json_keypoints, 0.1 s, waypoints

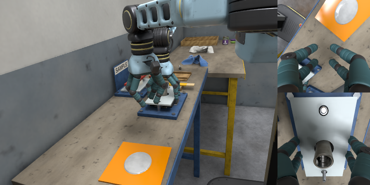R 391 67 52, 0 0 -100, -100 10 0, 93, tips 19 -54 132, 19 55 133, -19 55 133, -19 -54 133. L 393 302 134, 0 -1 -100, 82 58 -1, 23, tips 19 20 131, 19 -20 131, -19 -20 131, -19 20 131. Base. Camera 235 839 378, 30 -88 -37, -95 -28 -10
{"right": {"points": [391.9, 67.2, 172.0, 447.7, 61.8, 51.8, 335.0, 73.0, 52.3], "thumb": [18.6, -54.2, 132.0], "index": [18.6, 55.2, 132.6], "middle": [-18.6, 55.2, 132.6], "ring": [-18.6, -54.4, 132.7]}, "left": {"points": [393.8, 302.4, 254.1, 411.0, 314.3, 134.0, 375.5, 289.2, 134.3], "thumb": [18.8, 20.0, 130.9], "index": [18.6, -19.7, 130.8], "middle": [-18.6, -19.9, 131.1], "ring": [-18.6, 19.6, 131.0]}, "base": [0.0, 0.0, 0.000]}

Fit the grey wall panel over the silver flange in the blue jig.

{"right": {"points": [391.7, 68.8, 167.5, 440.9, 62.9, 47.4, 341.8, 73.4, 47.6], "thumb": [18.6, -24.8, 131.8], "index": [18.6, 6.9, 128.0], "middle": [-18.6, 6.9, 128.0], "ring": [-18.6, -6.7, 128.1]}, "left": {"points": [393.5, 301.4, 254.4, 410.6, 313.8, 134.3, 375.3, 288.1, 134.6], "thumb": [18.8, 19.7, 130.5], "index": [18.6, -19.6, 130.1], "middle": [-18.6, -21.1, 130.3], "ring": [-18.6, 19.7, 130.9]}}
